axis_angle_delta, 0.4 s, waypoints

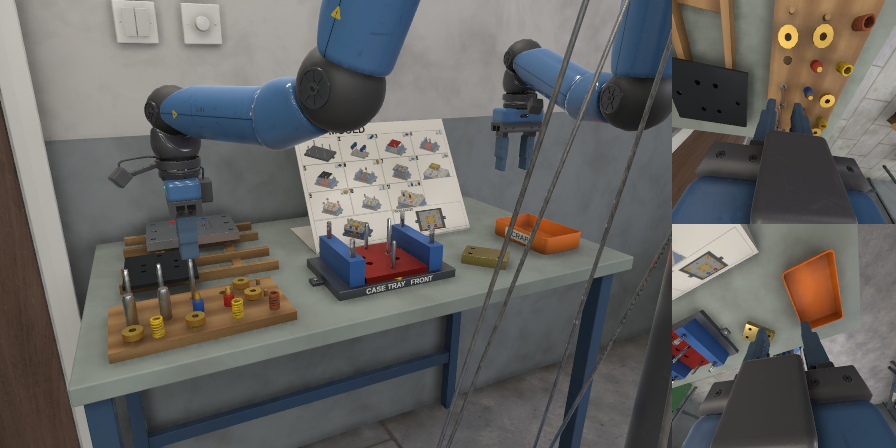R 355 -361 186, -1 0 -100, -47 -88 0, 47. L 517 328 110, 0 0 -100, -96 27 0, 24. Base. Camera -195 578 384, 75 -59 -31, -62 -78 -1

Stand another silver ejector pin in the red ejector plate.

right position: 0.0 0.0 0.0
left position: 0.2 0.0 -3.4; rotation: -0.28 -0.96 -0.04 0.4; gripper: 0.0
base: 0.0 0.0 0.0
